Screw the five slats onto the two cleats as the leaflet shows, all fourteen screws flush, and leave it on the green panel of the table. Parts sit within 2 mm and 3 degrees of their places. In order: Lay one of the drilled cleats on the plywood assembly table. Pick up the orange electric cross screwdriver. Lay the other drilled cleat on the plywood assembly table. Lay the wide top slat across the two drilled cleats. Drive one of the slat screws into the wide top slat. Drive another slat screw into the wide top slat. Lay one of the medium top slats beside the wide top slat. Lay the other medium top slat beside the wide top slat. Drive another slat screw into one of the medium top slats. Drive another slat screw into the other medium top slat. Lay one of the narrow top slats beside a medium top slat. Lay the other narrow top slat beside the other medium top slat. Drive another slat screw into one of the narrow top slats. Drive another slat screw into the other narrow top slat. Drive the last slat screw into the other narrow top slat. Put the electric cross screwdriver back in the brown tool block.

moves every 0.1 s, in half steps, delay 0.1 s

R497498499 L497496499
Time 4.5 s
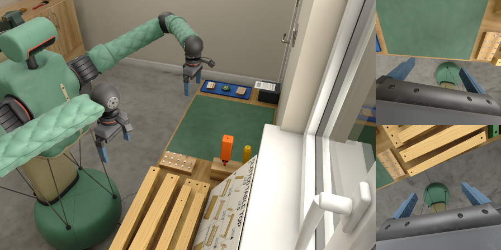C540 R437682431500600500455500411110e339645354 L504695547500600500455500411110e467658666

R497494499 L497492499
R497484499e509490501 L497482499e507486491
R497468499e506474500 L496470499e505470492
R496456499e506464500 L496456499e505460492
R496448499e509462501 L496446499e507458491
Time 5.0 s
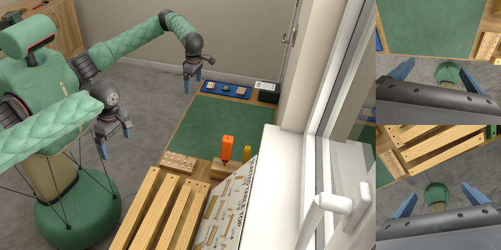C540 R437677431500600500455500411110e339640354 L504689547500600500455500411110e466653666

R497446499e509460501 L497444499e509456488
R497450499e509460501 L497450499e507456491
R497458499e509462501 L497456499e507458491
R498458501e509462501 L497456499e507458491
R496456501e509462501 L497456499e507458491
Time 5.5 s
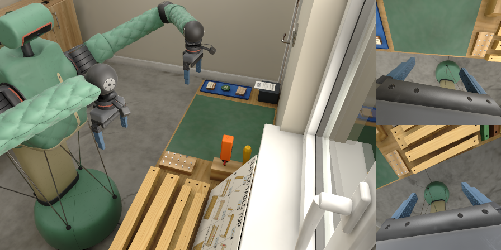C540 R437664431500600500455500411110e339628354 L504677547500600500455500411110e467642666

R496456499e508464499 L496456499e507458491
R497452499e508460499 L496450499e507454491
R497452499e509458501 L497450499e507454491
R496454499e507460502 L497452499e507456491
R496458499e509464501 L497458499e507458491
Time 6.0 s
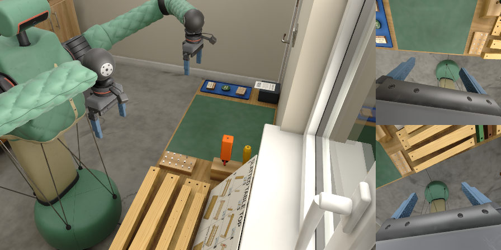C540 R437654431500600500455500411110e340619354 L504666547500600500455500411110e467632666

R497464499e508466499 L497462499e507460491
R497474499e508472499 L497474499e508468493
hold
hold
hold
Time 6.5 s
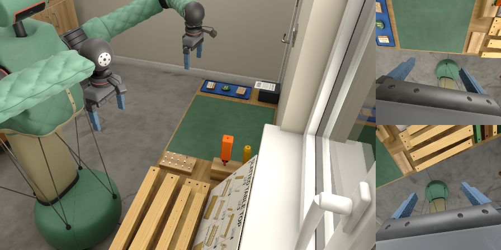C540 R437648431500600500455500411110e339610354 L504660547500600500455500411110e467624666

hold
L496494499
E497502
E482514
E461530
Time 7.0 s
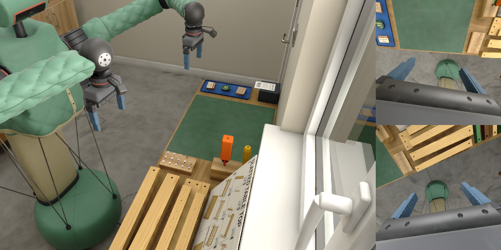C540 R437648431500600500455500411110e339611354 L504660547500600500455500411110e466624666

E448540
E455535
hold
hold
hold
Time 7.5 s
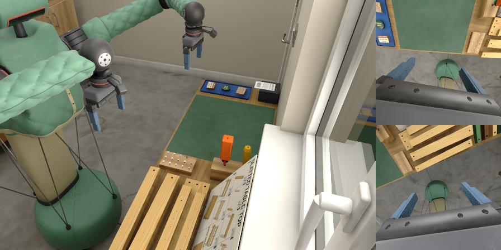C540 R437648431500600500455500411110e339611354 L504660547500600500455500411110e466624666

hold
hold
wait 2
B502503501
B507510504
B514519508
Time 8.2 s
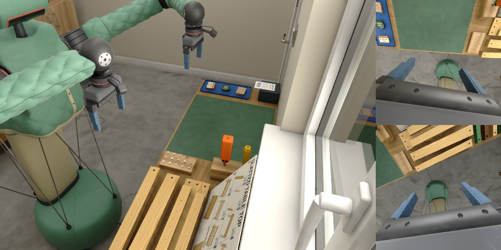C540 R438647432500600500455500410110e340611354 L504660548500600500455500410110e467624667

B520527512
B525534516
B528539518
B532544520
B533546521
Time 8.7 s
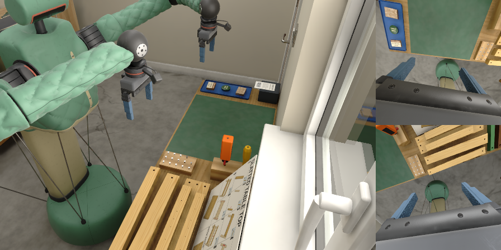C540 R462648448500600500460500408110e365611364 L523660567500600500460500408110e477624682

B533546521
B531544520
B529540518
B524532515
B519526512
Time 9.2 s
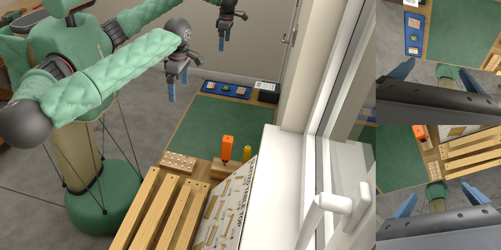C540 R493648472499600500467499406110e401610381 L544661595500600500467500406110e491624706

B512517508
hold
hold
hold
hold
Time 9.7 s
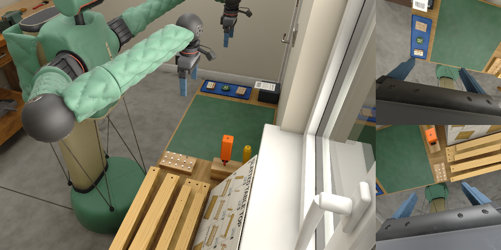C540 R499647477500600500468500405110e413611386 L549660602500600500468500405110e495624714

hold
hold
hold
hold
hold
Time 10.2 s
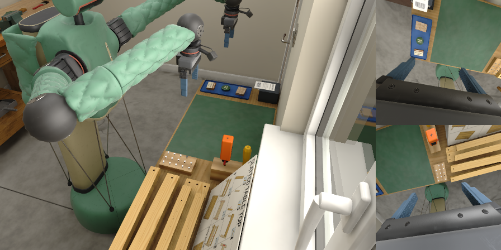C540 R500648478500600500468500405110e414610387 L550660602500600500468500405110e495624715

hold
hold
R497510484500508500460 L496500476500500500463
R494522468500518500460 L494502448
R493536446500528500460 L491504416500498500500
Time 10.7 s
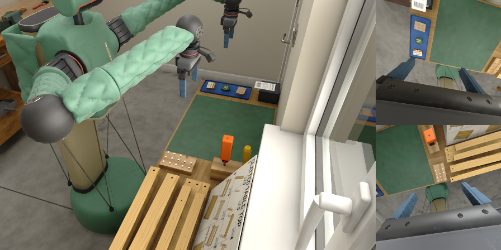C540 R499649476500600500465500406100e413611386 L549661599500600500468500405110e496624713

R492546433500534500463 L488504396e559470421
R490552428500538500500 L486506386e561468411
R490552428500538500500 L486504386499498498500e559470406
R491550430499540498500 L487508388e559476401
R491550430499540498500 L487506388499498498500e557478396
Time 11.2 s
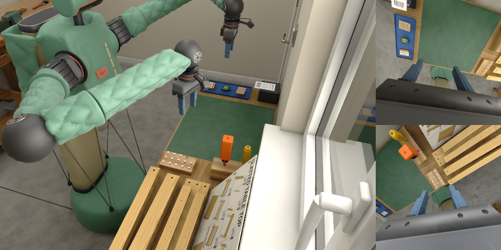C540 R498662458499600500437500422052e402619380 L547663571500600500470500405073e509616695

R491550430500540500500 L486508386e554480391
R492552429500540500500 L489508387500498500500e550484390
R492552429499540498500 L489506387e547486385
R491552430499540498500 L489506387499498498500e542490387
R491550432500540500500 L488506389499498498500e535492388
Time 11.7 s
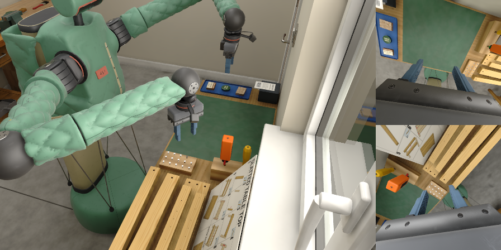C540 R496677439500600500413500450052e389628375 L544665541500600501471501404073e521610668

R492548433500540500500 L488508389e532496385
R494550433498538501500 L488508389497498499500e529500382
R493550431498538501500 L489508391e524502382
R491550432500540500500 L489506391499498498500e519504380
R491552430499540498500 L489508387e515508375
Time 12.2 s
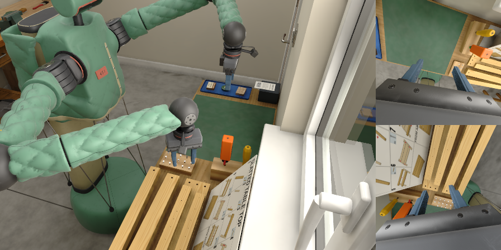C540 R495691420499600500401499484052e379636372 L541668511501600500473501404073e528607640

R493556431499540498500 L487508388500498500500e510510375
R496562432498538501500 L489506391e505510378
R500576436498536501500 L489506391499498498500e500514377
R504588441499532498500 L491512390e497520375
R509598452499526498500 L489530396497498499500e495530380
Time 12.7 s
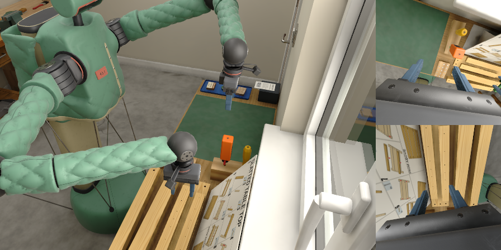C540 R494709402499600500402499518052e372642370 L539671481501600501475501403073e529607610

R512598464499518498500 L490548408e496540392
R514590478498512501500 L494564437e499546419
R514576487 L497566464
R511558495499502498500 L497558488499500498500
R506538499 L497540499
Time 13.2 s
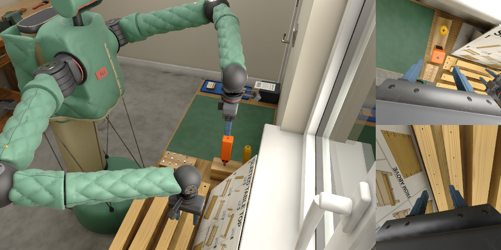C540 R498733394499600500405499531052e376648370 L537685462501600501476501403073e528614590

R503516501 L496520502
hold
hold
hold
hold
hold
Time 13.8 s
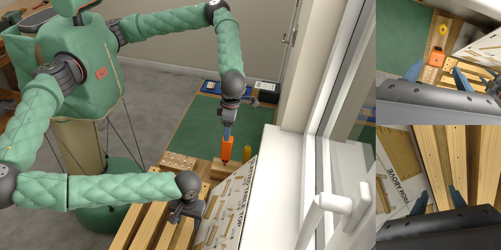C540 R498737394500600500405500531052e377650370 L537690462502600501476501403073e529617588

L500496504
R498494505 L499494507
hold
R500494504
hold
hold
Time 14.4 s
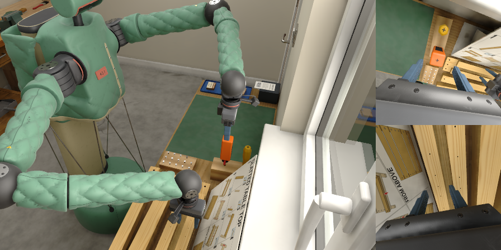C540 R498736394500600500405500531052e377650370 L537689463502600501476501403073e529617589

R499516503e523500503 L500518504
R499536503 L500542504
R499544503 L500568504499500503500e509548481
R499538503 L499578503e509550481
R499528503 L499580503e508554479
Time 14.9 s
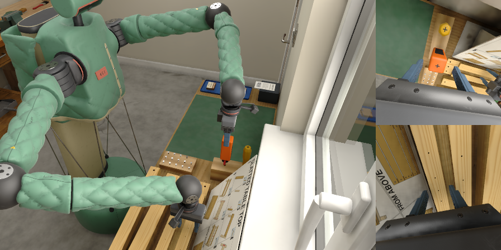C540 R499744394500600500405500531052e379650370 L537700463501600500476501403073e530621588

R499518503500502500460 L497570503e505550478
R497506503500502500460 L497554503
R497500503500500500460 L497544503
R499496503500500500461 L499530503
L499518503
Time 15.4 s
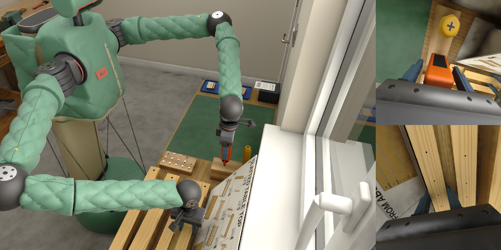C540 R498748394500600500405500531037e380651371 L537716463501600500476501403073e532630587

L501508502
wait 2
L497496503500500500460
L497496503500500500460
L499496503500500500460
hold
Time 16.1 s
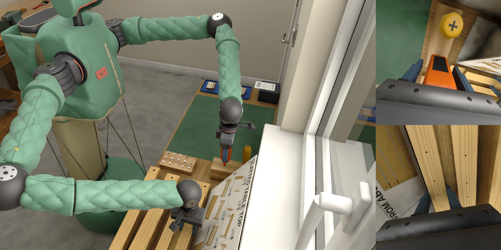C540 R499748394500600500405500532037e381651371 L537718463501600500476501403073e532632587

hold
hold
hold
L497496503499500498460
L498496501499500498490
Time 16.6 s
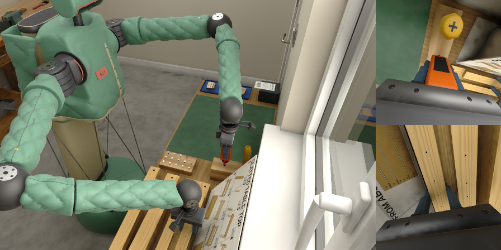C540 R499748394500600500405500532037e381652371 L537718463501600501476501403042e532632587

L498496501500500500490
L498496501498500501490
hold
hold
hold
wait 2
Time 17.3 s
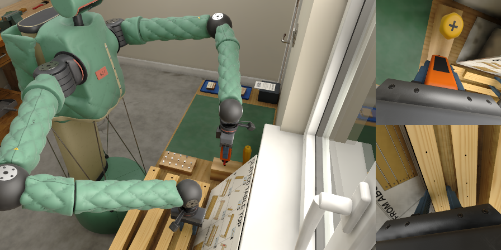C540 R499748394500600500405500532037e381652371 L537718463501600501476501403042e532632587

R498478501 L498478501
R498458501 L498458501e496490491
R497440503 L498438501e494480492
R499432507 L497426503500500500500e492474492
R499428518 L498408505
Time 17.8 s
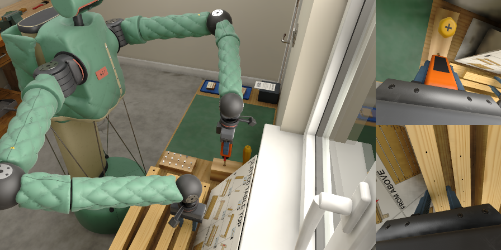C540 R498740394500600500405500532037e379650370 L537710463501600500476501403042e532628587

R503434536 L500396511
R508456567 L503402531e496466519
R511474594 L508420558e500468539
R512488611 L514450586e508484567
R513494613 L516478605500502500500e512500582
